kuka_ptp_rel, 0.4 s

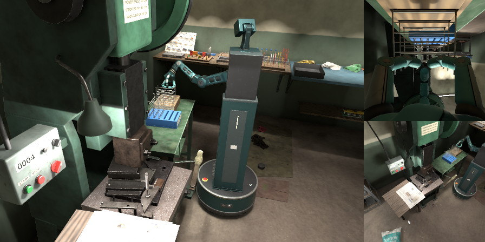R joints -64 58 61 43 -93 -142, 144 567 979, -86 4 -50, -29 -85 43, 15, tips 0 -16 137, 14 8 136, -14 8 136. Torso joints 545. Base. Camera -1839 174 1754, 87 12 -47, 15 -99 3

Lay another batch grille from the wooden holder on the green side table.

PTP_REL {A1 -1.45, A2 -1.93, A3 2.25, A4 -0.68, A5 0.61, A6 1.14}
GRIP(15.9)
